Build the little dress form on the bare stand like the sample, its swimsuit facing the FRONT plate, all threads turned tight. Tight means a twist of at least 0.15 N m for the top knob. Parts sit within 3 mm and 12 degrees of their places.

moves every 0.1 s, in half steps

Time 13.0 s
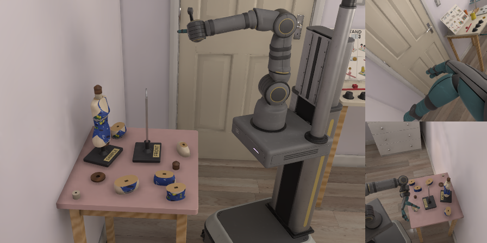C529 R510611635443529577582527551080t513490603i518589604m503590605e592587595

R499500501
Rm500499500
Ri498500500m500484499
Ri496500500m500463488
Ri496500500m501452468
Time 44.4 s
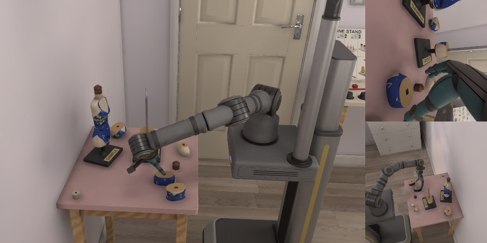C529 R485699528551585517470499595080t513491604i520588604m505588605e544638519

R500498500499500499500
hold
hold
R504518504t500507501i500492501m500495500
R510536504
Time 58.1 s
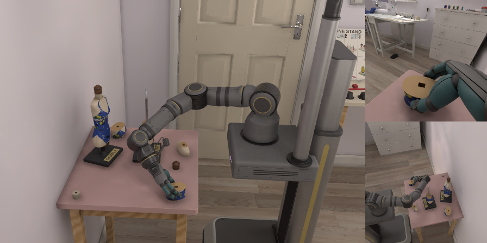C529 R500712508561579506510500400041t513509605i520562606m506564605e518659587

Rt501516498i499495498m500492498
R501486504500504500500t502524496i499492498m499489497e501502510
R503464511500512500500t502524495i499490497m499489497
R506436520500524500500i499489498m499488497
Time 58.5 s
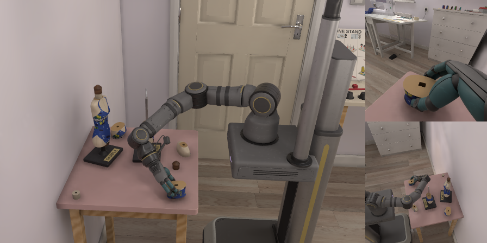C529 R500709509562579504506500400037t513512605i520562605m505562605e518659589

R505410528500534500500t501523495i499488498
R507394535500542500500
R508386540500546500500
R508386542500548500500e559436591
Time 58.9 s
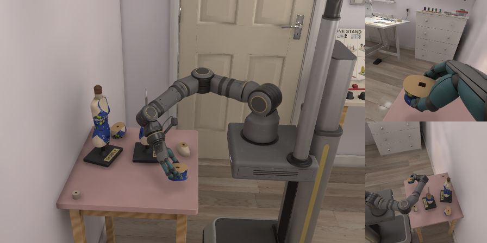C529 R501692514560579489483500401037t513512605i520562606m505562605e524649603

R508388542500548500500e564438583
R505392542499548499500e569440573
R505398542499548499500
R505402545499548499500
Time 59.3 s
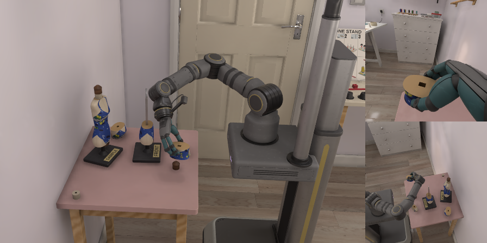C529 R502674520555579473456500410037t513512605i520562606m505562605e535639616

R504404547500548500500
R502404548500546500500
R501404550500546500500
R500406554499546499500
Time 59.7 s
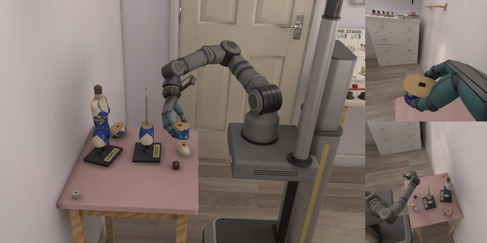C529 R502658528545579460434500425037t513512605i520562606m505562605e549627623

R497408557500548497500
R491410562499548499500
R485412568500548500500e586464508
R478420575500548500500
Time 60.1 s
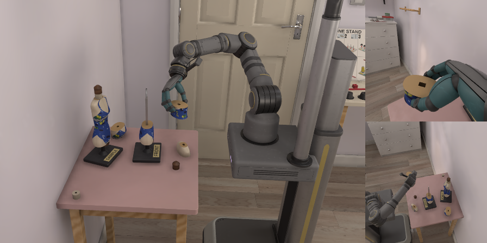C529 R500644538533579448416500446037t513512605i520562606m505562605e565619626

R470428580500548500500
R458442583499548499500
R447458586499548499500
R437474587500548500500
